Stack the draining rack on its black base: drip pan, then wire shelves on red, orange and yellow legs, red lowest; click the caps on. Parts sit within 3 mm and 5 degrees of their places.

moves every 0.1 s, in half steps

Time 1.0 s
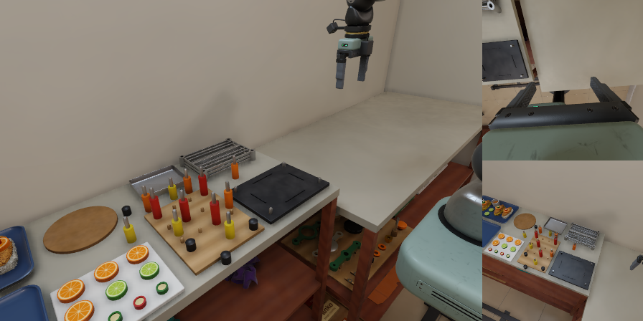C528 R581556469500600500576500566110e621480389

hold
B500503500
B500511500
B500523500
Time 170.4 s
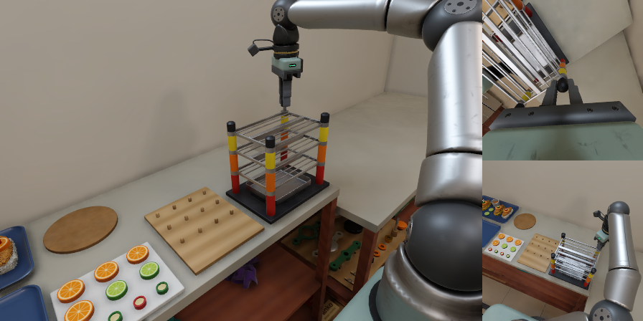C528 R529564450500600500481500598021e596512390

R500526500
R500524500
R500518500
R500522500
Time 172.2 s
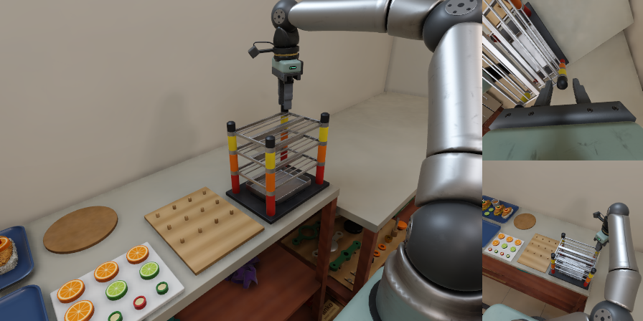C528 R529563450500600500481500598040e596513390

R501428506e482488495
R502412510e474488497
R504406514e464486499
R505414515e461488501
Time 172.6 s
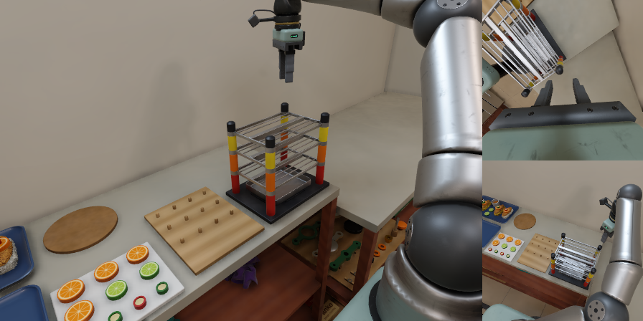C528 R530544453500600500481500598040e590510389

R503430516e461488501
R503454512500500500530e468490497
R501482506
hold
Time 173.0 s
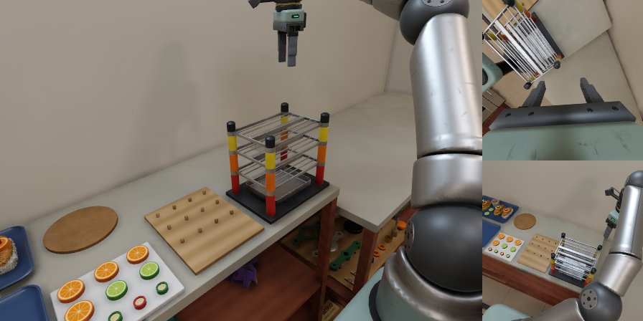C528 R530536455500600500481500598070e584508389

hold
hold
hold
hold
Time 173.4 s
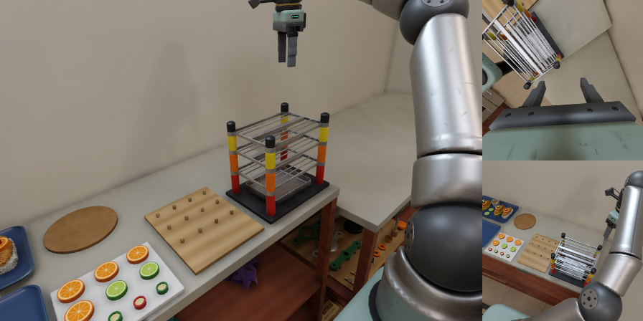C528 R530536455500600500481500598070e584508389

hold
hold
hold
hold
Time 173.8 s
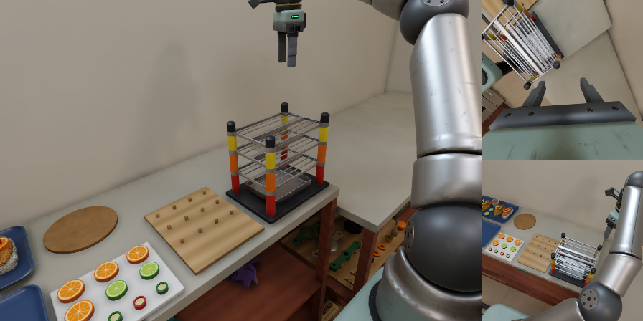C528 R530536455500600500481500598070e584508389

done
